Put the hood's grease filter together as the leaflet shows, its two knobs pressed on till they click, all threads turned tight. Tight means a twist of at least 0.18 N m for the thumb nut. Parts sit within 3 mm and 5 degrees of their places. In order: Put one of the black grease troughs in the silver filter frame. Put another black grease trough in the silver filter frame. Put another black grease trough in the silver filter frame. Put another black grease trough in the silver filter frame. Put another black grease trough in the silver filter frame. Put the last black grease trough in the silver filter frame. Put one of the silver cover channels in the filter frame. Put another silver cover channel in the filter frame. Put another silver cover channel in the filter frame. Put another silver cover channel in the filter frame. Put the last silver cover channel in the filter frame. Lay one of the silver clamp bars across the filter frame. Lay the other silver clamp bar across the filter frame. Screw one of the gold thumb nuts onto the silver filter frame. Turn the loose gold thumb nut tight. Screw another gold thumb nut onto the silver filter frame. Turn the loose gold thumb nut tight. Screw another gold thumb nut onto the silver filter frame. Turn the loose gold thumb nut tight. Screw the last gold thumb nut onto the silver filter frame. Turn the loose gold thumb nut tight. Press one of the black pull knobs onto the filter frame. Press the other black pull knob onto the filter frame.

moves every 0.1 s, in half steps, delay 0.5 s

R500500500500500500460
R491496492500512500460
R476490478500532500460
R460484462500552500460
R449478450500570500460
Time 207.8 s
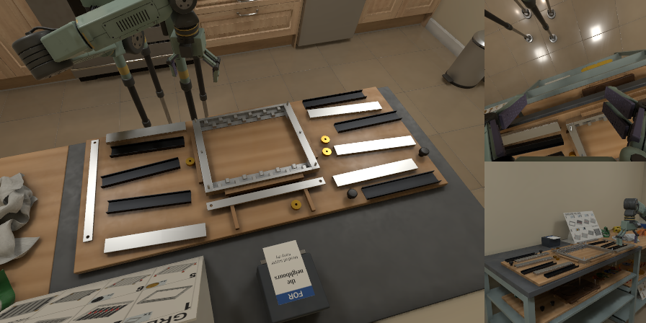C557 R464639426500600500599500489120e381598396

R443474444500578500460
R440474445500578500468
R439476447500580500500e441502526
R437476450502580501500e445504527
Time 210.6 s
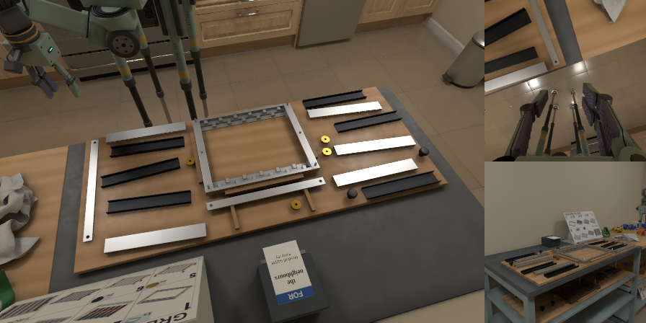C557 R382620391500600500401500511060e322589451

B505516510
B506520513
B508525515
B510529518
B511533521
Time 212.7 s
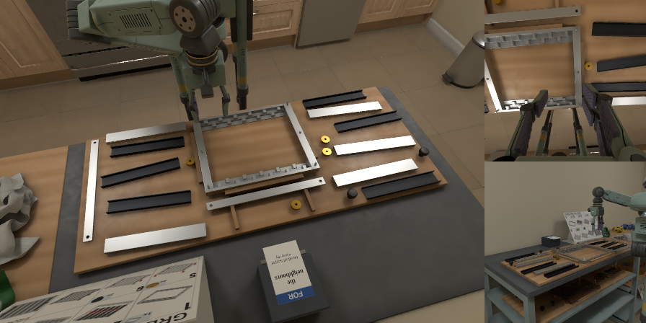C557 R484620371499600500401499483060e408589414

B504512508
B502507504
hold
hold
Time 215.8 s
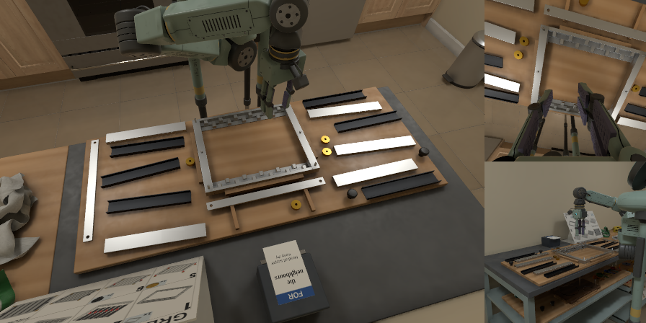C557 R525623380499600500413499450039e442589401

R587516560500448498500
R588518558500448498500
R586518555500448498500
R586518557500448498500
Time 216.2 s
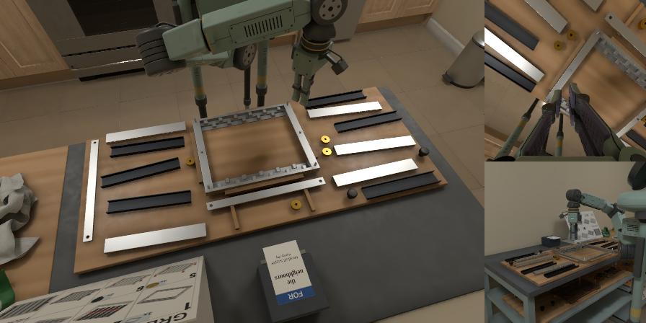C557 R546627394499600500442499418012e463592385

R588522558500448498500
R582528554500450498500
R561544540500464498500
R540558525500476498500
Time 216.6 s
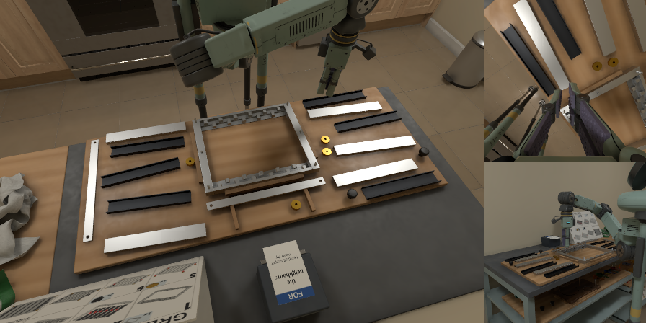C557 R563630405499600500473500404012e479591380

R520544510
R505520503
R500504500500500498500
hold
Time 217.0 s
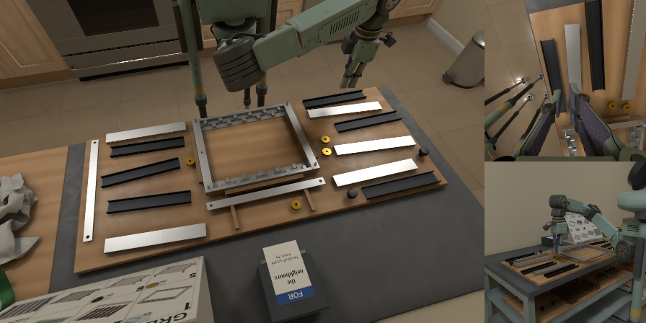C557 R583636419499600500515500401012e506593378

R500500498
hold
hold
hold
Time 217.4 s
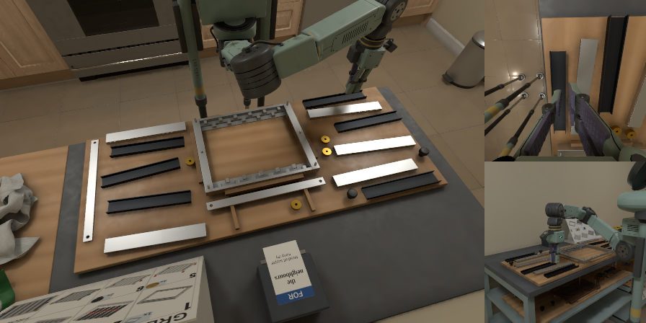C557 R587644421500600500522500402012e509596377

R500516500
R502534500
R504544501e508526490
R504546501e508526490
R502540500
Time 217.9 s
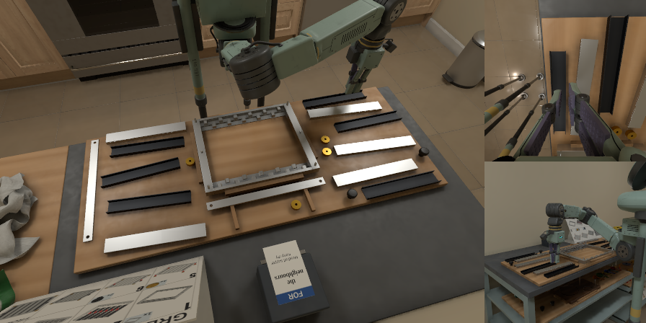C557 R587644421500600500522500403012e508596377

R500530500
R500516502500498500500
hold
R500500500
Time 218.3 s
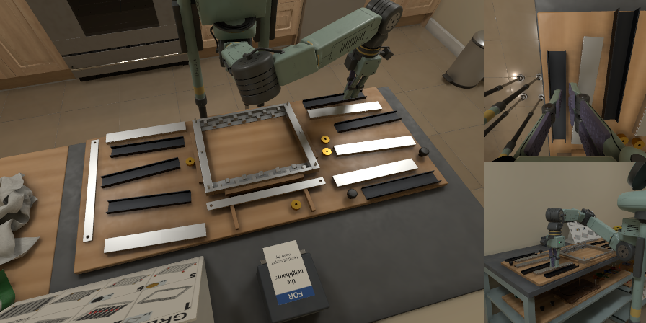C557 R587651421500600500522500403012e509599376

R500500500500500500488
hold
hold
hold
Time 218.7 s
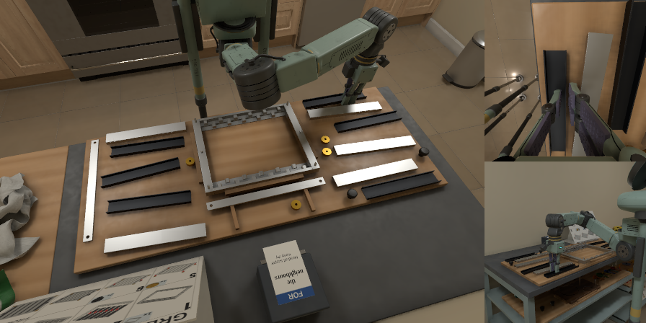C557 R587656421500600500523500403012e510602375

hold
hold
hold
hold
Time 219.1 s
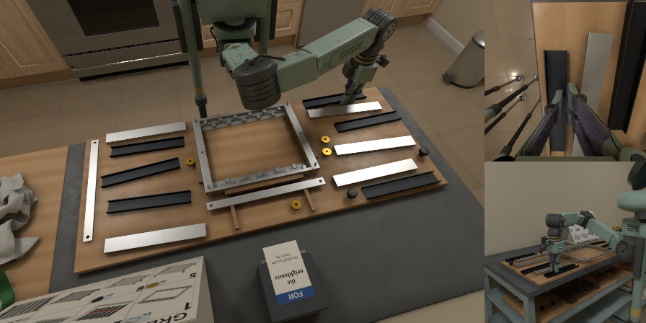C557 R587657421500600500523500403002e510602375

hold
hold
R500472498
R497446495500504500500
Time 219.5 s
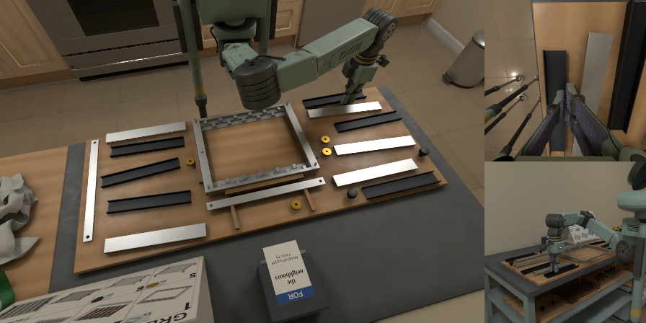C557 R587657421500600500523500403001e510602375

R481434482500518500500e474480505
R462444465500532500500e459502493
R451466453500542500500e439510489
R444488447498548500500e424504494
R442500447498550500500
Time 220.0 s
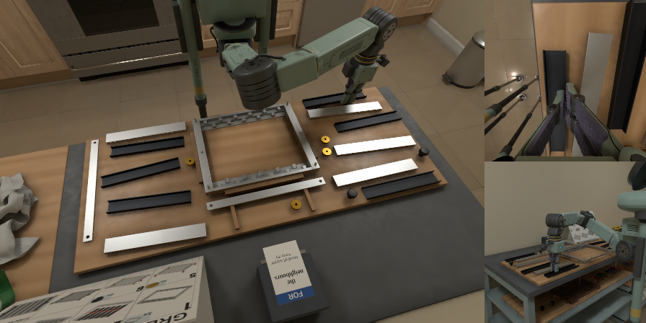C557 R587653421500600500523500403001e509600376

R440500446498550500500
R442500447498548500500
R442500447498550500500
R442500447498550498500
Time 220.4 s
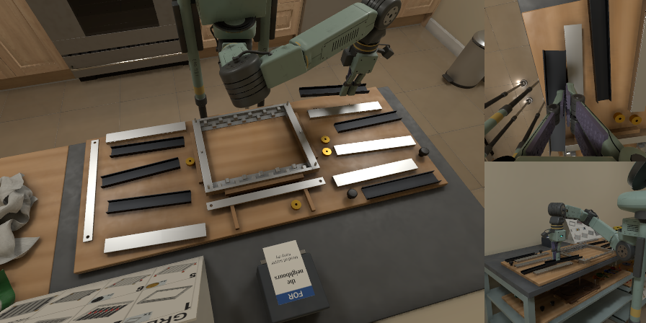C557 R579643413501600500498500400001e497600374

R442500447498548498500
R442500445498550500500
R444498445500550500500
R444500447498548500500
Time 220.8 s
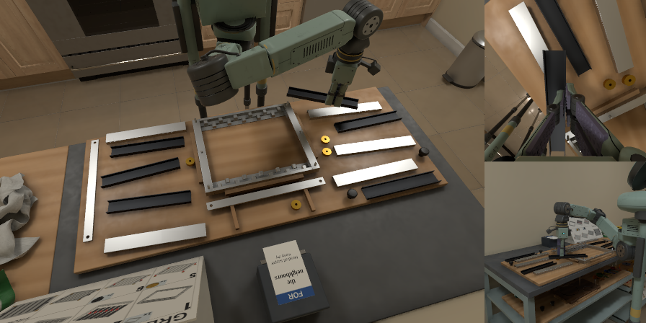C557 R566643401502600498462499408001e478599376

R440500446498550500500
R442500447498550500500
R444502447498548498500e449504528
R452514455498540498500
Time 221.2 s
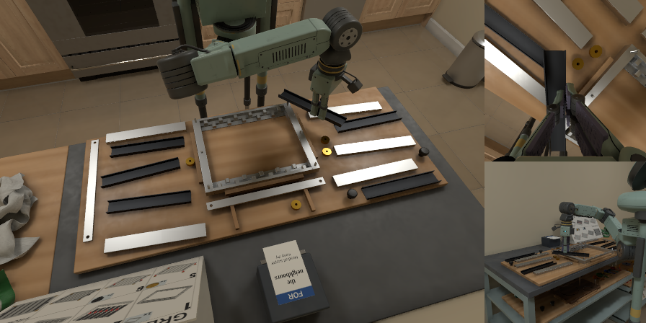C557 R555643391503600496434499425001e466599380

R462526465500532500500
R479524481500518502500
R493514492
R500504500498500500500
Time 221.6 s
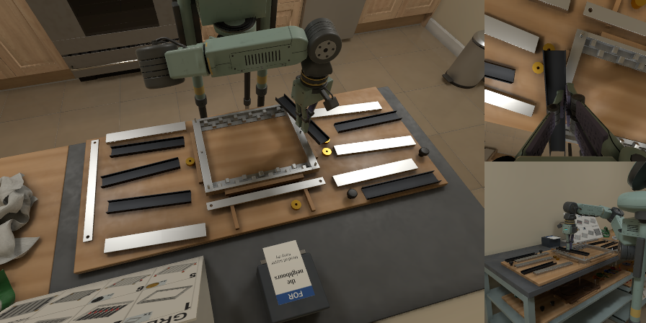C557 R542643378502600494409500458001e450599388

hold
hold
hold
R502518500
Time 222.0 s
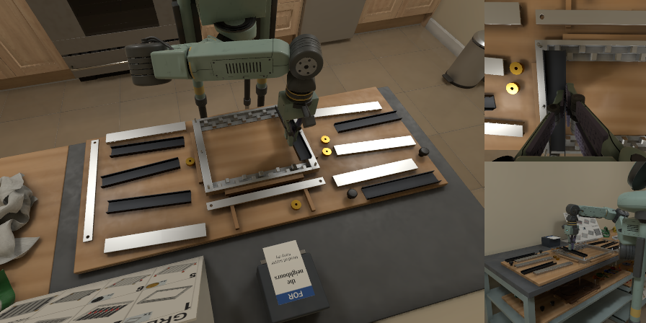C557 R535647372501600494403500476001e446600390

R502534500
R501530504
R499514506502500502500
R499512504507500504500
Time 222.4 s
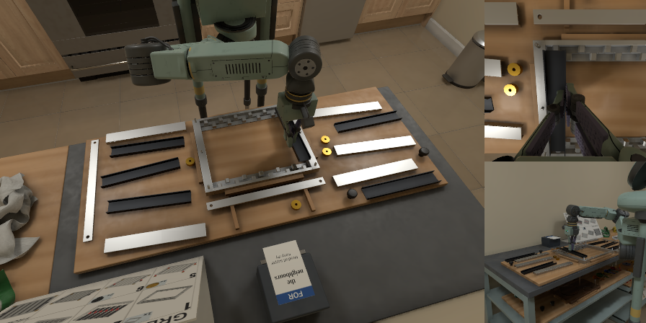C557 R535648372502600493403500476001e446600390

R500518500514500503500
R500516500
R500506500504500501500
hold
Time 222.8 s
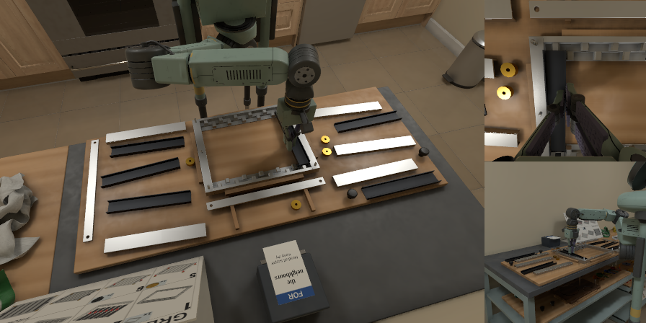C557 R535653373501600493403500476001e445602389

hold
R500502502500500500510
R500500502500500500503
R500498500
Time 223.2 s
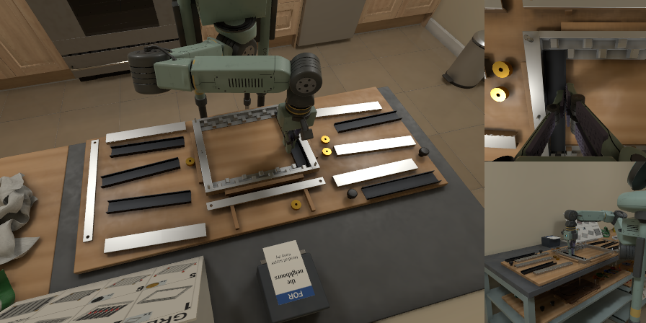C557 R535656373500600500403500476001e447603388

R500486498
R502470500500498500504
R513450505500490500500
R532440511500478500500
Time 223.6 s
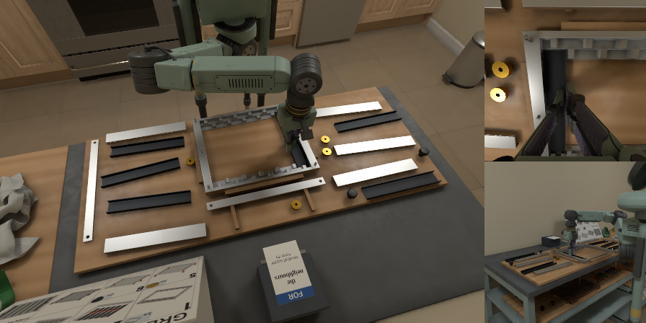C557 R535656373499600500403499476005e447603388

R563458520500460500500
R590482528502442500500
R600498532500434500500
R605500533500430500500e604514453
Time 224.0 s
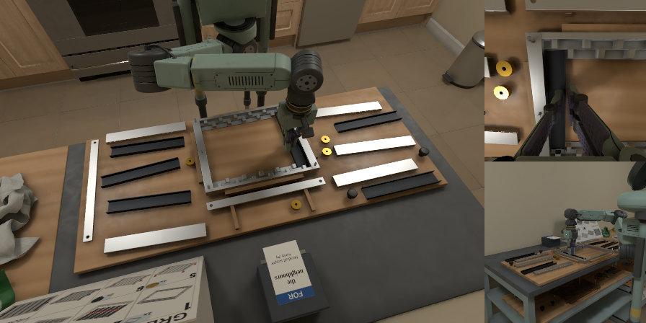C557 R535653373499600500403499476010e447602388

R602500532500432500500
R603500534500430498500
R602502532500434498500
R602500532500432498500
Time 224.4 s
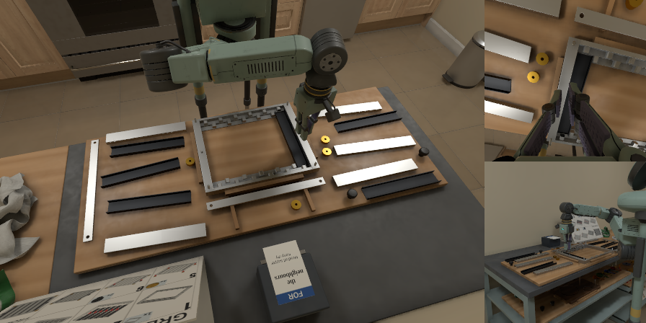C557 R551644377499600500417500444012e465599380

R604500532500432498500
R602502532500434498500
R594502530498438498500
R582500526498446498500
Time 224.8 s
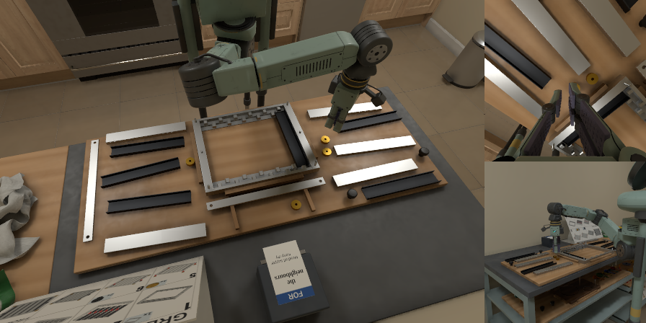C557 R572644385499600500455500411012e488602373

R552500517500466498500
R522500505500486498500
hold
hold
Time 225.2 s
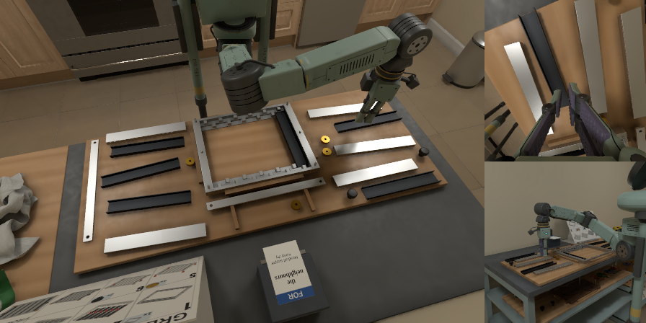C557 R594644392499600501503501400012e511604374

hold
R500516500
R500534502
R500546502
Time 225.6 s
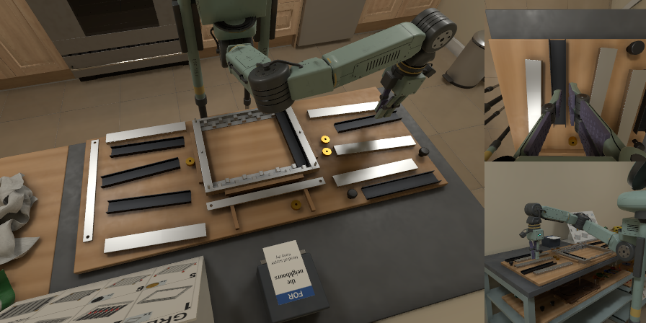C557 R604644394499600500525501403012e519605375

R500548500
R500540500
R500530500
R500514500
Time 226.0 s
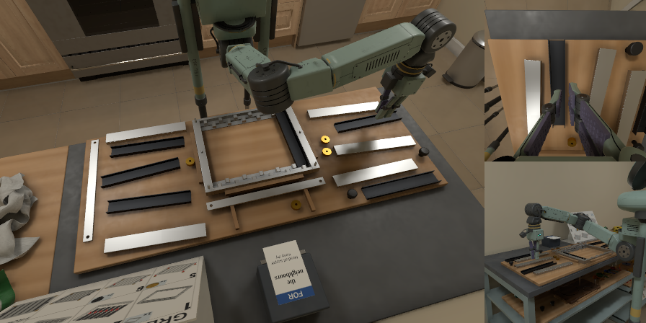C557 R604646395500600500524500403012e518607375

R500504500
hold
R500500500500500500488
hold
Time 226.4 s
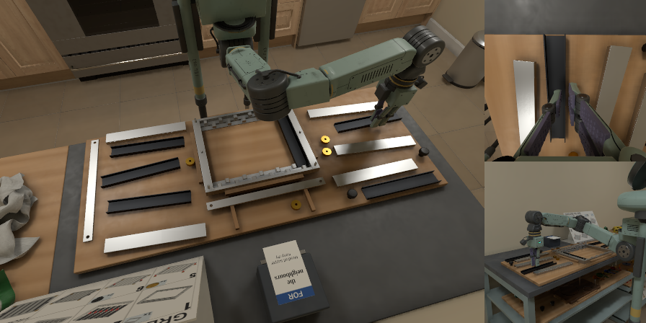C557 R604655395500600500524500403012e517611373

hold
hold
hold
hold
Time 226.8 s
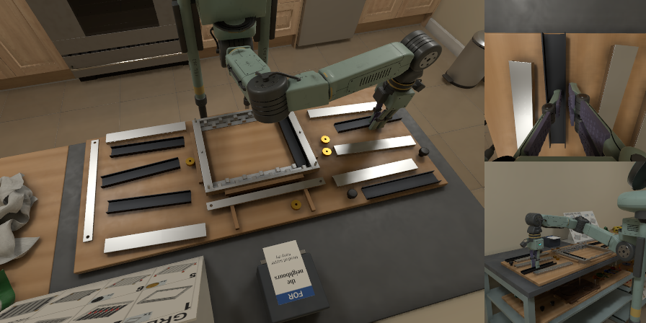C557 R604656395500600500524500403011e517611373

hold
hold
hold
hold
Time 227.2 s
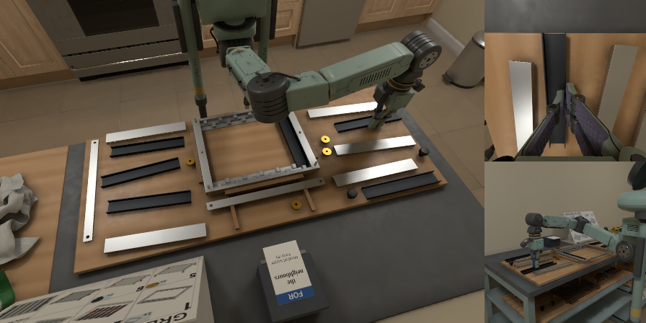C557 R604656395500600500524500403001e517611373

R500472500
R494444499498502500500
R469436491498516498500e473472502
R440448485500532498500e442478496
R421468479500544498500e420482493
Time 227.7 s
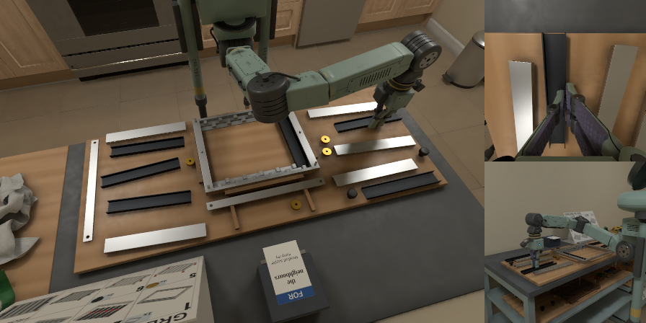C557 R604656395500600500524500403001e517611373

R414488482500548500500
R410500481500550500500
R408502478500552500500
R410500479500550500500
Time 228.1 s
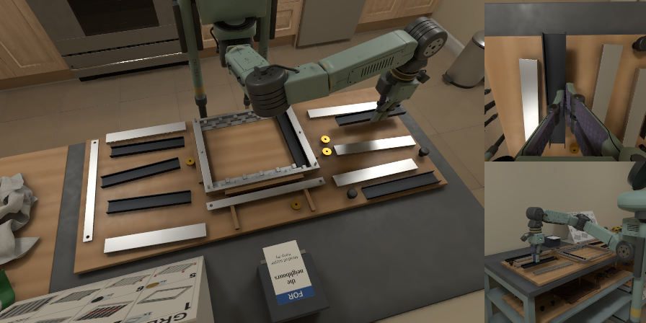C557 R599646394501600499516499401001e511606373

R410500479500550500500
R410500479500550498500
R410500479500550498500
R409500478500550500500e408500529
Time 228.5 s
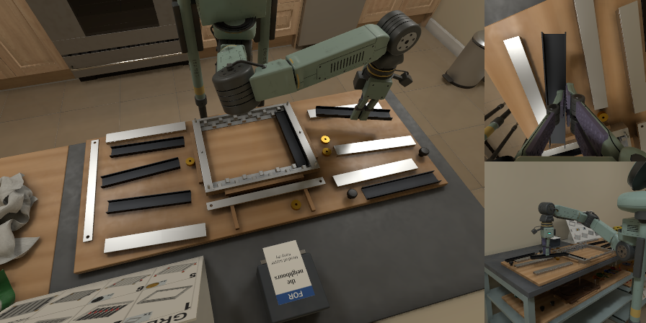C557 R583643390502600498485499401001e496604373

R409500478500550500500e411502534
R409500476498552500500e411502542
R409500478498550500500e414502549
R410500479500550500500
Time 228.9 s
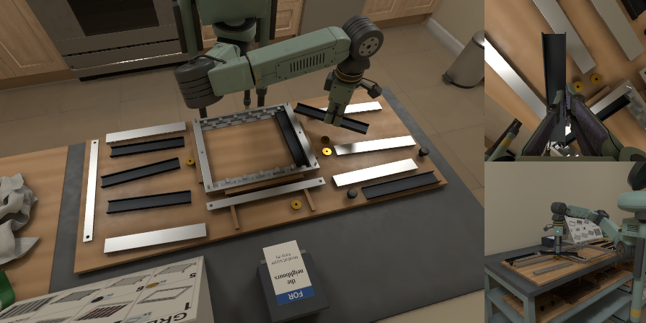C557 R561643385503600497446499416001e469602378

R414502480500548500500
R424516482500542500500
R446528486500530500500
R469524491500518500500
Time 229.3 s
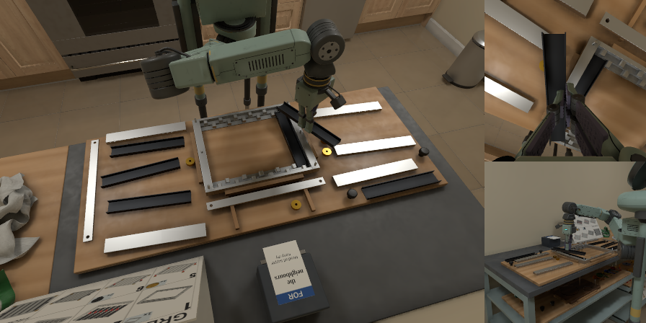C557 R542644380503600494418499442001e449603387

R490512498
R500504500
hold
hold
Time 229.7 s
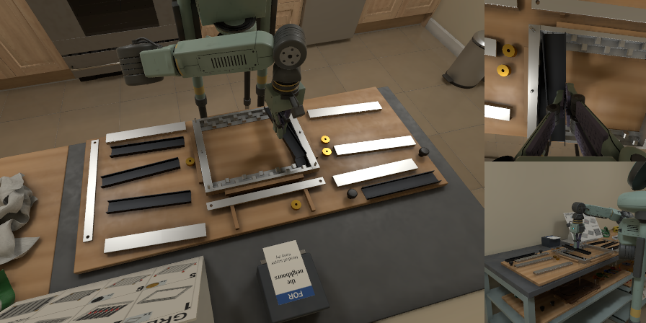C557 R524646376502600494404500472001e435604397

hold
R500518502500498498500
R502534502502498498500
R499528506
